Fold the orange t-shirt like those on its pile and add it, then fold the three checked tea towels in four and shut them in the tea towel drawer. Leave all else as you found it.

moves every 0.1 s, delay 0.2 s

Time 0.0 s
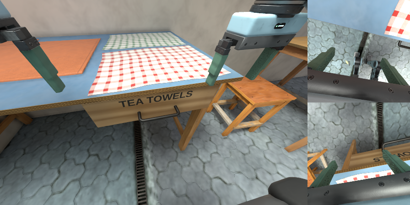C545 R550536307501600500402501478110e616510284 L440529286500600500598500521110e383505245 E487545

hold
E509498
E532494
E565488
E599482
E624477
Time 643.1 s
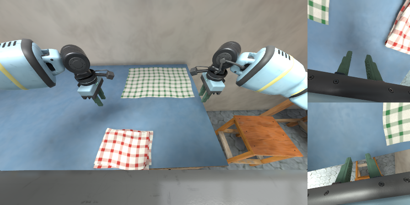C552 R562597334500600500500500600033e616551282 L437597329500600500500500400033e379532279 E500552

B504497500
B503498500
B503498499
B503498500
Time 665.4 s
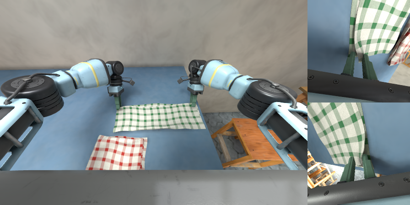C552 R558621341500585448500552585019e581558299 L449621337500585448500448415018e417554300 E500552

R499498515514500500500 L500498515514500500500
R500497516514500500500 L500497515514500500503e487488497
R500496514513500500500 L500496513513500499500
R500494510512501500505 L500494510512500500500
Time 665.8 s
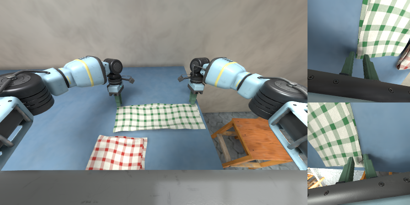C552 R558621347500594465500535594023e588556297 L449620343499594465500465406025e412550298 E500552

R500491506510501500500 L500492506510500500500
R500488503507500501500 L500488504507500500505
R500485502506500500500 L500485502505500500500
R500483502505500500505 L500483502505500500503
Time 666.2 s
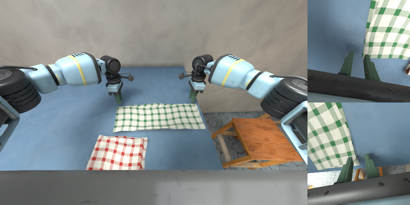C552 R558618350500598481500519598028e594553295 L449617347500598481500481402030e406546297 E500552

R500480502505500500500 L500480502506500500500
R500478502505500500500 L500478502506500500500
R500481501504500500500 L500481501504500500500
R500486501503500500500 L500487500502500500500e496491498
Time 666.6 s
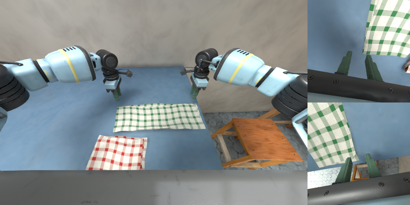C552 R558610351500599489500511599033e599549294 L449609347500599489500489401033e402542295 E500552

R500493501e503493499 L500493501e499493498
hold
hold
L500501500500500500500
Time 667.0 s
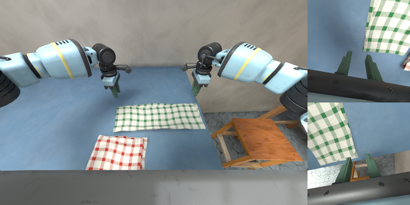C552 R558605351500600493500507600033e601546293 L449604348500600492500492400033e400538294 E500552

L500500500
B501504500
B502512500
B503520500
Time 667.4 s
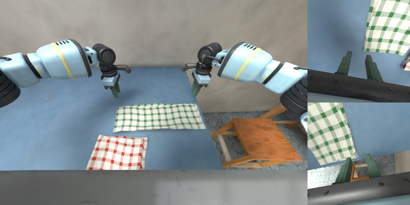C552 R558605351500600492500508600033e601546293 L449605348500600492500492400033e400538294 E500552

B504526501
B504530501
B505532501
B505531500
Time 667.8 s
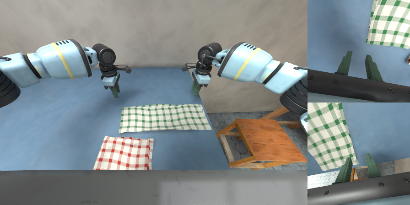C552 R558605351500600492500508600033e603546292 L449605348500600492500492400033e402538294 E500552

B504526500
B503520500
B502513500
hold
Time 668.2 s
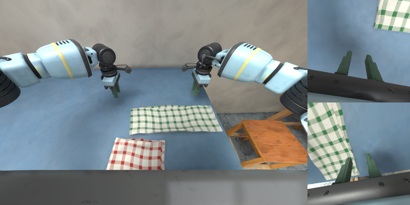C552 R559605351501600492500508600033e603546292 L449605348500600492500492400033e402538294 E500552

hold
hold
hold
hold
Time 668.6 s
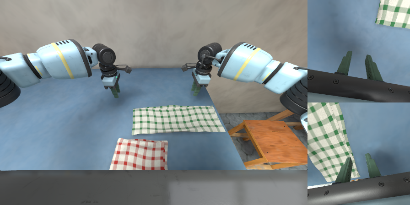C552 R558605351500600492500508600033e601546293 L449605348500600492500492400033e400538294 E500552

hold
R498500499500503500500 L500500496500496500500
R497500498500507499500 L501500491501492500500
R493500496499511499500 L500500487502489499500
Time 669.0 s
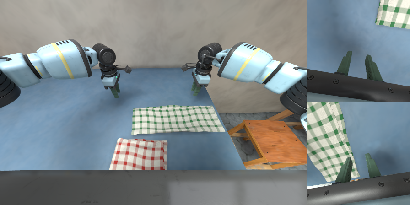C552 R558605351500600492501508600033e601546293 L449605348500600492500492400033e400538294 E500552

R490501496499513498500 L500501485502486499500
R487501495500514498500 L500501484502484499500
R486501495500515498500 L501501483502484499500
R485500495499515499500 L502500483502484499500
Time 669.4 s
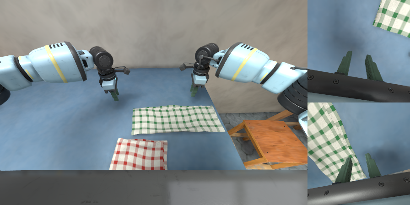C552 R555605350501600492518508598033e600546293 L449605342502600495519495402033e395538292 E500552

R484500495499515499500 L502501484502485499500e488496492
R482501495499515498500 L502501484502485499500
R480501494500514498503 L502501483501484499503
R479500494500514499500 L503500484502484499500
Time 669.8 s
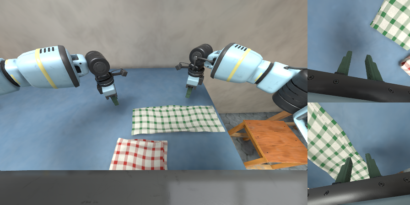C552 R548605348501600491539508592033e598546295 L450605335504600499541498409033e390537288 E500552

R478501494499514499500 L503501485502484499500
R478501494499515498500 L504501485502484499500
R477501494499515498500 L504501485502484499500
R476501494500515499500 L504501484501485499500
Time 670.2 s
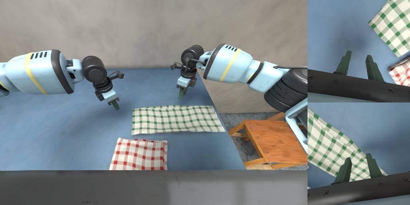C552 R539605345502599490558507581036e593546297 L451605328505600503561499421036e386536285 E500552

R475501493500514499500 L504502484501485499500e497497497
R475501493499514498500 L504501485502484499500
R474501493499515498500 L504501485502484499500
R470501493499515499500 L507502483502484499500
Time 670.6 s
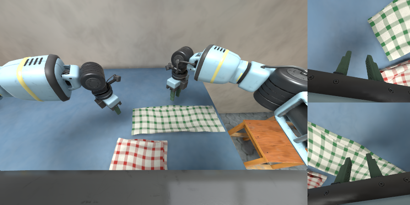C552 R529606343502599489574506567036e587547299 L453606321505600507578500437036e383536284 E500552

R466501493499514499500 L509501482502484499500
R463501492499514498500 L512500482502485499500
R459501492500515498500 L514500481502485499500
R457500492500515498500 L515501481501484499500
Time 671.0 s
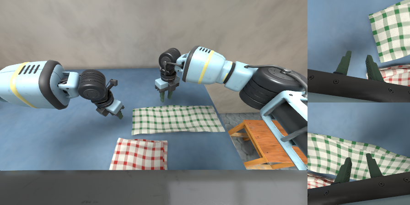C552 R515607340502599487587505549036e577548301 L456606314504599511591501458036e383536283 E500552

R456500492500514499500 L516501482501484499500e512499509
R457501491499514499500 L517501484502484499500e516500511
R458501491499515499500 L517502486502484499500e518500512
R461502492500515498500 L517503489502484499500e518503512
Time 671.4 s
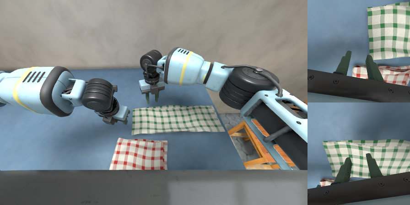C552 R497607337501599487596502528036e562549302 L463607306502599514598501480036e386537286 E500552

R464503493500514498500 L516503493502485499500
R469512493500509499500 L515512496501489499500
R474522493500505500500 L513522499500494500500
R481525495 L510525502
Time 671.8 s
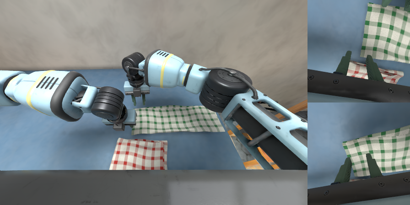C552 R481608334501599486600500508036e546549301 L470608302500598517600500502036e394538291 E500552

R488522497 L507522503
R494513498 L504513501
hold
R500500500 L500500500
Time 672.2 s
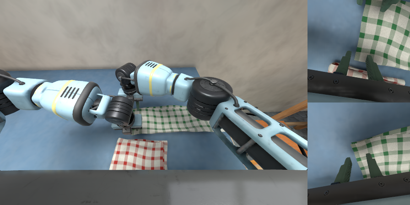C552 R473618332501599486600500505036e537554297 L473618303499599517600500505036e400544294 E500552

hold
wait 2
R500503501 L501503501
R501506502500500499500 L501506501501500499500
R501510502 L501510501e500504500
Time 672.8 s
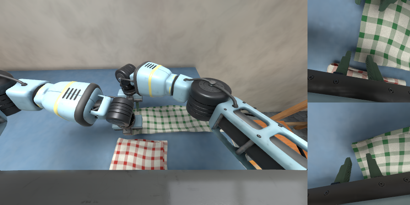C552 R473618332500599486600500505036e536555297 L473618303499599517600500505036e400545294 E500552

R502512502500500498500 L501511501500500499500e500505500
R501510502 L502510501e501503501
R501507502 L501507500e501502501
L500503500e500502500
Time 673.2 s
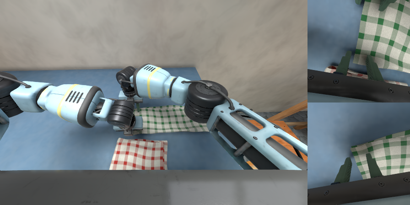C552 R474622332502599486600499505036e534556296 L474622303500598518600499505036e400547294 E500552

hold
hold
hold
hold
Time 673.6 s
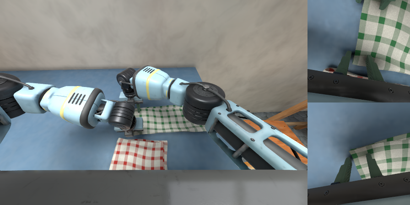C552 R474624333503599486600498505036e534557296 L474624303500598518600499505036e401548294 E500552

R500502500 L501501500
R500503499 L501503500500501499500
R500504499 L500504500
R500504499500500500497 L500503501500500500495
R501504499 L501503501
R503504500500500500492 L501503500500500500495
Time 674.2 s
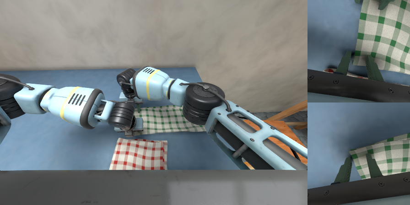C552 R474624333503599486600498505036e533557296 L474624303501598518600498504036e400548294 E500552

R503503500 L502502500500500500500
R503503500500500499494 L502503500500500500494
R504503500 L503503501
R503503500500500500495 L502503500500500500496
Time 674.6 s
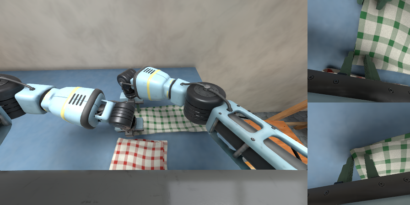C551 R475624333503599487600498505027e535557296 L475624303502598518600498505026e401549295 E500552

R504503501 L503502500
R504503501499500499494 L503503500499500500495
R504503501 L503503500
R504503501500500499494 L503503500500500500494
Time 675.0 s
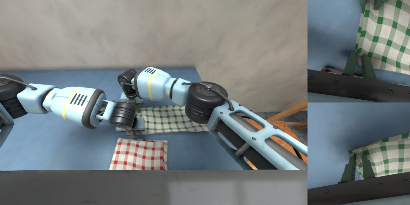C551 R476624333504599487600497505017e536557297 L476624303502598518600497505016e402549295 E500552

R505503501500500499494 L504503500500500500494
R505503501 L504503499
hold
hold
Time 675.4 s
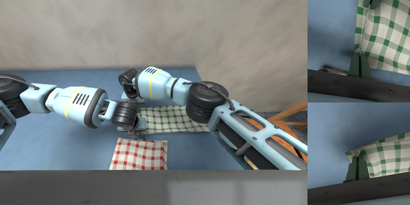C551 R477624333505599486600495505003e536557297 L478624304502598518600497505003e403549295 E500552

hold
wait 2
R499502501500501503511
R496501501500501506525
R494501501500500506500
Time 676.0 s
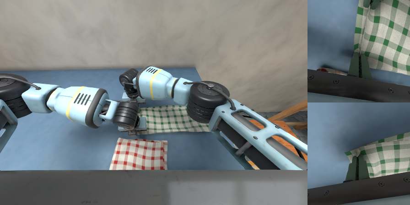C551 R478624333505599486600495505003e537557297 L478624304502598518600497505003e403549296 E500552

R493501500500500503511
R492501499
R493502499500500499500
R496502500500500496500
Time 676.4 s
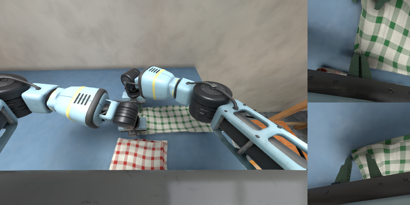C552 R476624333499599486600502505038e539558297 L478624304502598518600497505003e403549296 E500552

R498503500500500493500
hold
hold
hold
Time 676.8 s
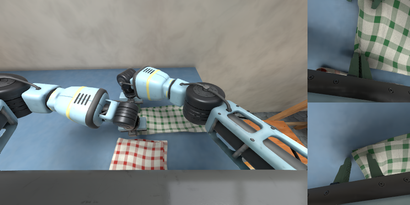C552 R474624333504599486600496504038e532557295 L478624304502598518600497505003e403549296 E500552

hold
R499502499500499501500
hold
R499503499
